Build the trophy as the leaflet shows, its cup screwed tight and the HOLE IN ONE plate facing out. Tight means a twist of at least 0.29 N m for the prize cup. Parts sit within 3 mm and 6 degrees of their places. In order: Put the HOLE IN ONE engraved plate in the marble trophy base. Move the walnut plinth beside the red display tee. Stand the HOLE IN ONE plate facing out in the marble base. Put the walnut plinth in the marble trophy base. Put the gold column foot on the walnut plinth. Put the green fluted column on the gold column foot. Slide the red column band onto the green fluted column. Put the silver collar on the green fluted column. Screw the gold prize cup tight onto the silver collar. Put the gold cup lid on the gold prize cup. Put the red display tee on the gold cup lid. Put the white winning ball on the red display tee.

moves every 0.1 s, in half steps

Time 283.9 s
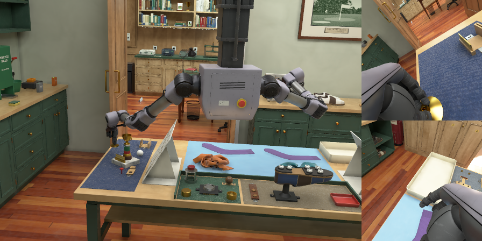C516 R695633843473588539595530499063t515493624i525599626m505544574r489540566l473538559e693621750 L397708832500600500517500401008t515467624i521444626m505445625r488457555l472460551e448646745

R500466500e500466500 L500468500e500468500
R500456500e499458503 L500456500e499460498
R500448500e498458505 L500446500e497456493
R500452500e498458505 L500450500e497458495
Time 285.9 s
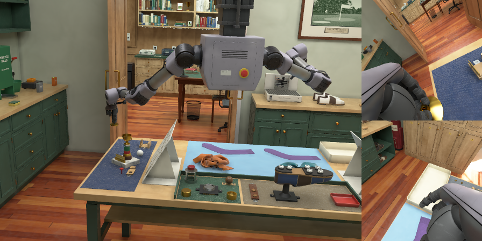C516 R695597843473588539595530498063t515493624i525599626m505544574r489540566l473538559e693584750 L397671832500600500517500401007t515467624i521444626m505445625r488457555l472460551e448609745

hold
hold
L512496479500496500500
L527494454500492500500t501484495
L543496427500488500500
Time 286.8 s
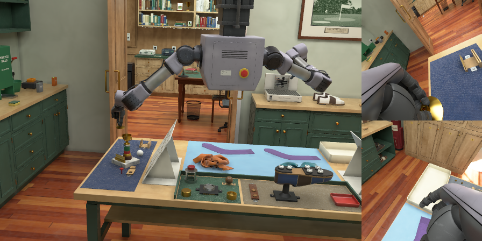C516 R695597843473588539595530499063t515493624i525599626m505544574r489540566l473538559e693584750 L412669808499600500533500406008t515467624i521445626m505445625r488457555l472460551e440606707

L558500411499482498500
L548508429499488498500
L532514452
L517510474
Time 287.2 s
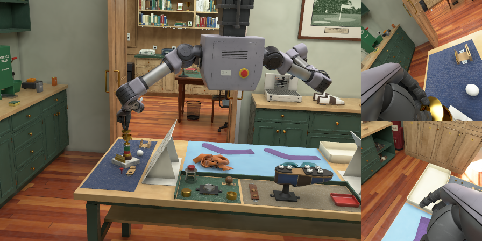C516 R695597843473588539595530499063t515493624i525599626m505544574r489540566l473538559e693584750 L422671793499600500541501409008t515467624i521445626m505445625r488457555l472460551e437597693

hold
L498500501
hold
hold
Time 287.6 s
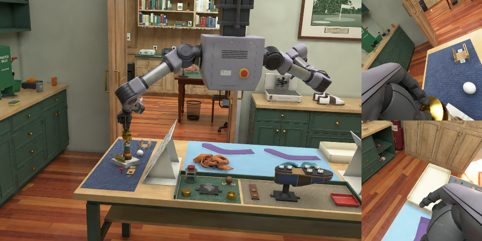C516 R695597843473588539595530499063t515493624i525599626m505544574r489540566l473538559e693584750 L423671792499600500541500409008t515467624i521445626m505445625r488457555l472460551e437596692

hold
L500498500500498500500
hold
L500504500502500499500
L500510500504502500500
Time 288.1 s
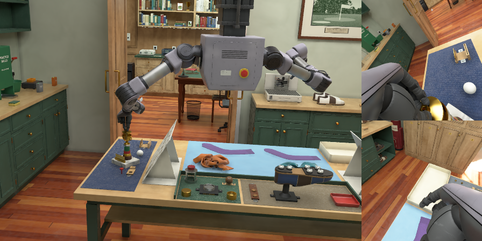C516 R695597843473588539595530499063t515493624i525599626m505544574r489540566l473538559e693584750 L423671792500600500542501409008t515467624i521445626m505445625r488457555l472460551e437597692

L502514499
L502516499503500501500
L500516500
L498514501
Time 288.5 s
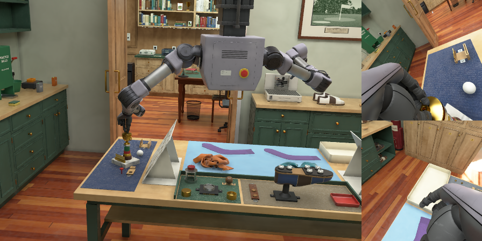C516 R695597843473588539595530499063t515493624i525599626m505544574r489540566l473538559e693584750 L423675792499600503541503409008t515467624i521445626m505445625r488457555l472460551e441601691

L500510500
hold
L500502500
hold
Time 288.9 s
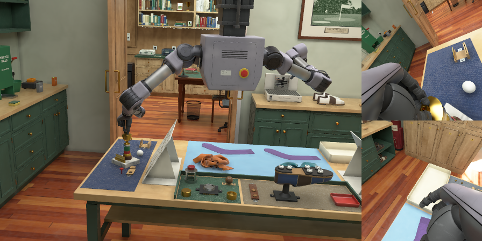C516 R695597843473588539595530499063t515493624i525599626m505544574r489540566l473538559e693584750 L423676792499600503541503409008t515467624i521445625m505445625r488457555l472460551e442603691

hold
Lt501491497i500505498m500504498
Lt500499500i500500501m500501500
Lt500501500i500499500m500499500
hold
Lt500500499i500499499m500499499
Lt500501500i500499500m500499500
Lt500505500i501495500m500494500r500500501
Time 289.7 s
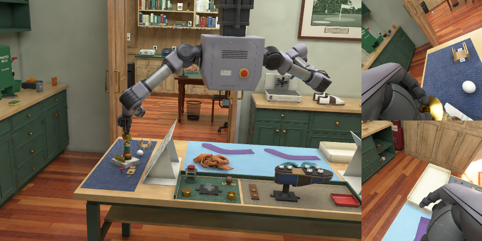C516 R695597843473588539595530499063t515493624i525599626m505544574r489540566l473538559e693584750 L423676792499600503541503409012t515470624i521442626m505443625r488457555l472460551e442603691

Lt500508500i501487499m500487499r500502505l500501504
Lt500510500i501487499m500486499r500503506
Lt500510500i501488500m500488500r500502507l500501504
Lt500510500i501490500m500490500r500501506l500501504
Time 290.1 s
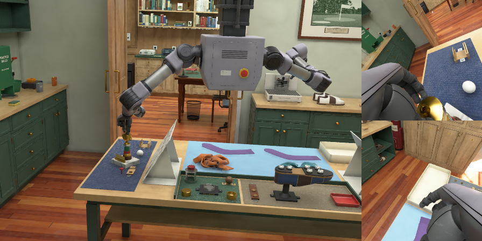C516 R695597843473588539595530499063t515493624i525599626m505544574r489540566l473538559e693584750 L423676792499600503541503409036t515480624i523429625m505429625r489460561l473461555e442603691

Li501493500r500500504l500501504
Lt500503500m500496500l500501504
Lr500500501
L500498500t501499500
